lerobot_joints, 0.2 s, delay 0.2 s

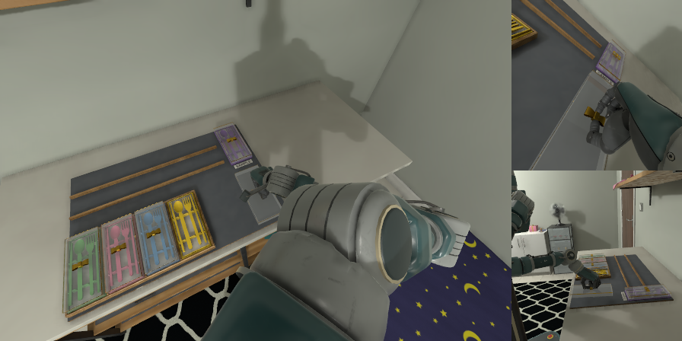R joints -46 36 19 126 12 -56 47, 292 -377 56, 0 1 -100, 87 -50 0, 6, tips 18 30 106, 18 57 108, 7 44 64, -10 42 58, -22 41 52. Torso joints 799. Base. Head -56 55. Camera 90 -65 715, 32 -47 -82, -83 -56 0
{"j1.pos": -45.6, "j2.pos": 35.7, "j3.pos": 18.6, "j4.pos": 126.5, "j5.pos": 12.1, "j6.pos": -56.4, "j7.pos": 47.1, "grip.pos": 6, "thumb_x.pos": 17.6, "thumb_y.pos": 30.1, "thumb_z.pos": 106.3, "index_x.pos": 18.4, "index_y.pos": 57.5, "index_z.pos": 107.5, "middle_x.pos": 6.8, "middle_y.pos": 44.5, "middle_z.pos": 64.4, "ring_x.pos": -10.4, "ring_y.pos": 41.7, "ring_z.pos": 57.6, "little_x.pos": -21.8, "little_y.pos": 41.3, "little_z.pos": 52.0, "t1.pos": 799.2, "forward.pos": 0.0, "left.pos": 0.0, "turn_left.pos": 0.0, "pan.pos": -55.7, "tilt.pos": 55.0}

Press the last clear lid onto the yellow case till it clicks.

{"j1.pos": -38.1, "j2.pos": 34.3, "j3.pos": 11.9, "j4.pos": 129.6, "j5.pos": 7.3, "j6.pos": -64.6, "j7.pos": 48.6, "grip.pos": 2, "thumb_x.pos": 17.1, "thumb_y.pos": 31.3, "thumb_z.pos": 105.3, "index_x.pos": 19.6, "index_y.pos": 53.8, "index_z.pos": 105.9, "middle_x.pos": 6.8, "middle_y.pos": 44.6, "middle_z.pos": 64.4, "ring_x.pos": -10.2, "ring_y.pos": 41.5, "ring_z.pos": 57.8, "little_x.pos": -21.2, "little_y.pos": 40.6, "little_z.pos": 52.5, "t1.pos": 799.2, "forward.pos": 0.1, "left.pos": 0.0, "turn_left.pos": 0.0, "pan.pos": -55.6, "tilt.pos": 55.0}
